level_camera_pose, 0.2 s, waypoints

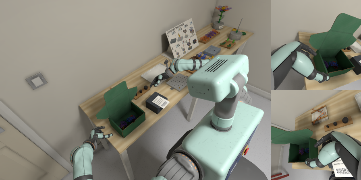R 64 671 699, -61 25 -75, -46 66 60, 25, tips 13 15 105, 13 68 106, 6 36 61. L -206 702 406, 69 50 52, 67 -20 -71, 41, tips 13 -2 104, 13 -75 105, 5 -37 63. Base. Camera 1698, -5 71 70, 100 8 0
R516668425439525425454566560025t500500500i500500500m500500500 L449676351569550552567480429041t500500500i500500500m500500500 B500500500

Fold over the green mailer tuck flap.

R512667425438522425463576553036t500492500i500505500m500500501 L454678356567555550568483428034t500495500i500506500
